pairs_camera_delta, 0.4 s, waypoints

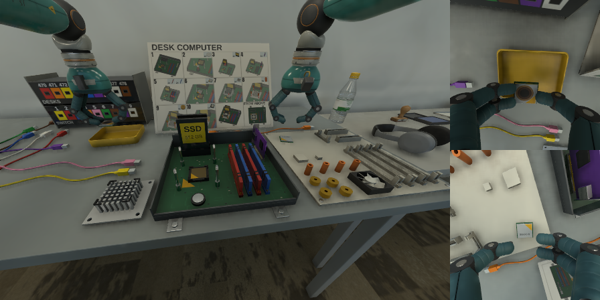R 192 -82 443, 0 84 54, -99 -9 14, 31, tips 0 -24 129, 12 24 131, -12 24 131. L -348 -80 446, -1 84 54, 98 -10 17, 27, tips 0 24 130, 12 -20 131, -12 -20 131. Base. Head -8 33. Camera 235, 0 -84 -54

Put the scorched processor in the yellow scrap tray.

R: position x=+0 y=+0 z=+0 grip=+1 thumb thumb_x=+0 thumb_y=+0 thumb_z=+0 index index_x=+0 index_y=+0 index_z=+0 middle middle_x=+0 middle_y=+0 middle_z=+0 | L: position x=+1 y=+2 z=+3 rotation rx=+0.1 ry=+0.0 rz=+0.1 grip=-14 thumb thumb_x=+0 thumb_y=-11 thumb_z=-6 index index_x=+0 index_y=+9 index_z=-4 middle middle_x=+0 middle_y=+9 middle_z=-4 | base forward=+0 left=+0 turn_left=+0.0
